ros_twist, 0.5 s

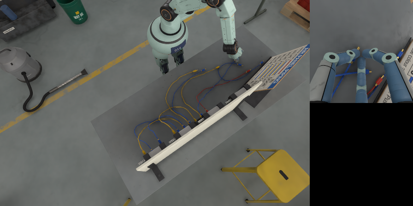R 434 289 885, 5 55 -83, 91 32 27, 7, tips 0 -12 146, 9 5 145, -10 6 145. Base. Camera 835 -601 2083, -35 14 -93, 55 83 -8

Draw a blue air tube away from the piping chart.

twist: {linear: {x: 0.034, y: -0.031, z: 0.040}, angular: {x: 0.26, y: -0.08, z: -0.60}}
gripper: {position: 0.030}
thumb: {thumb_x: 0.000, thumb_y: -0.011, thumb_z: 0.000}
index: {index_x: 0.007, index_y: 0.005, index_z: 0.000}
middle: {middle_x: -0.008, middle_y: 0.004, middle_z: -0.001}
cmd_vel: {linear: {x: 0.000, y: 0.000}, angular: {z: 0.000}}
